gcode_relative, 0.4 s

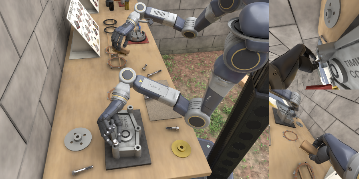R 574 -139 143, 15 39 -91, 31 85 42, 26, tips 15 25 124, 21 66 125, 4 66 126, -13 65 121, -27 60 108. L 415 392 105, -52 66 -55, -77 -64 -4, 7, tips 17 -30 125, 16 -59 125, 7 -45 67, -10 -42 58, -22 -41 53. Base. Camera 239 748 718, 20 -70 -68, -96 -28 1

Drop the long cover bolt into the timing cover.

T1 G91 G1 X0.0 Y0.3 Z3.1 A0.0 B0.0 C0.0 S11.0
T2 G91 G1 X16.1 Y4.5 Z37.2 A-6.2 B0.8 C-7.7 S17.7
T2 M100 (thumb) -1.2 2.7 0.0
T2 M100 (index) -0.1 -6.8 -0.1
T2 M100 (middle) -0.9 1.0 5.6
T2 M100 (ring) 0.0 0.0 2.7
T2 M100 (little) -0.3 1.0 3.9
